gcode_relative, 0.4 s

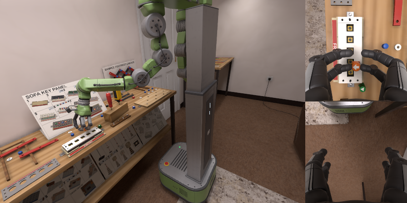R 67 -423 638, -1 0 -100, 100 -1 -1, 126, tips 18 -74 147, 18 74 147, -18 74 147, -18 -74 147. L 367 631 887, 2 37 -93, 100 -3 1, 15, tips 18 17 130, 18 -14 129, -18 -16 130, -18 17 130. Base. Camera -381 857 1330, 59 -69 -43, -78 -62 -9

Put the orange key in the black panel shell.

T2 G91 G1 X-15.2 Y0.6 Z-2.6 A0.4 B0.2 C0.8 S15.0
